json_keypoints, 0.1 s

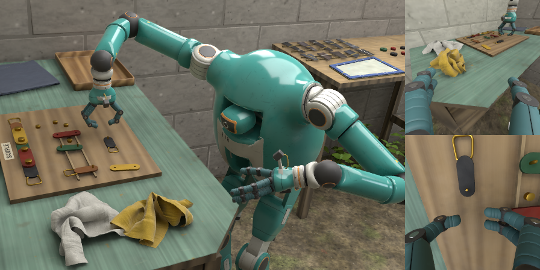R 418 -377 51, 0 1 -100, 90 -44 0, 37, tips 0 -28 130, 12 26 130, -12 26 130. L 400 204 105, 47 -82 -33, -88 -47 -8, 126, tips 0 75 145, 12 -74 147, -12 -74 147. Base. Camera 1355 812 850, -69 -55 -48, -66 75 9
{"right": {"points": [417.8, -377.4, 171.1, 392.4, -364.1, 51.1, 443.6, -388.9, 51.0], "thumb": [0.0, -27.6, 129.6], "index": [11.5, 26.5, 130.5], "middle": [-11.5, 26.5, 130.5]}, "left": {"points": [343.6, 302.1, 144.3, 335.3, 169.5, 98.7, 463.9, 237.7, 110.6], "thumb": [0.0, 75.1, 145.4], "index": [11.5, -74.1, 146.5], "middle": [-11.5, -74.1, 146.5]}, "base": [0.0, 0.0, 0.000]}

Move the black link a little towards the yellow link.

{"right": {"points": [431.3, -338.8, 169.1, 405.7, -325.7, 49.2, 457.2, -350.2, 49.1], "thumb": [0.0, -27.0, 129.3], "index": [11.5, 26.0, 130.4], "middle": [-11.5, 26.0, 130.4]}, "left": {"points": [343.9, 302.3, 143.9, 335.5, 169.7, 98.3, 464.1, 238.0, 110.2]}, "base": [0.2, 0.1, 0.000]}
